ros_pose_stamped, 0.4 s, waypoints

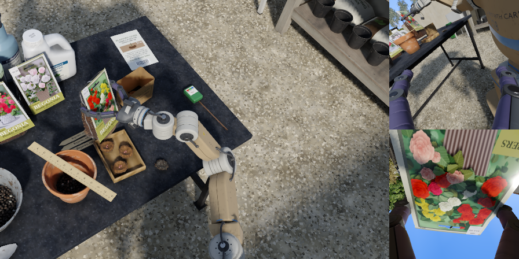R 554 -650 235, 94 -31 -11, 31 95 1, 116, tips 0 -70 146, 0 63 146. L 292 124 32, -5 -99 -15, -91 11 -40, 126, tips 0 75 146, 0 -74 147. Camera 318 94 1260, -7 -56 -82, -98 -13 17
right_pose: {position: {x: 0.5542, y: -0.6504, z: 0.2347}, orientation: {x: 0.120, y: 0.734, z: -0.104, w: 0.661}}
right_gripper: {position: 0.1161}
right_thumb: {thumb_x: 0.0000, thumb_y: -0.0697, thumb_z: 0.1463}
right_index: {index_x: 0.0000, index_y: 0.0630, index_z: 0.1460}
left_pose: {position: {x: 0.2915, y: 0.1237, z: 0.0322}, orientation: {x: 0.396, y: -0.645, z: 0.538, w: 0.371}}
left_gripper: {position: 0.1261}
left_thumb: {thumb_x: 0.0000, thumb_y: 0.0746, thumb_z: 0.1460}
left_index: {index_x: 0.0000, index_y: -0.0741, index_z: 0.1465}

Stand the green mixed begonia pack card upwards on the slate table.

right_pose: {position: {x: 0.4557, y: -0.6554, z: 0.2358}, orientation: {x: 0.080, y: 0.743, z: -0.066, w: 0.661}}
right_gripper: {position: 0.1013}
right_thumb: {thumb_x: 0.0000, thumb_y: -0.0465, thumb_z: 0.1507}
right_index: {index_x: 0.0000, index_y: 0.0267, index_z: 0.1471}
left_pose: {position: {x: 0.2914, y: 0.1242, z: 0.0323}, orientation: {x: 0.396, y: -0.645, z: 0.538, w: 0.371}}
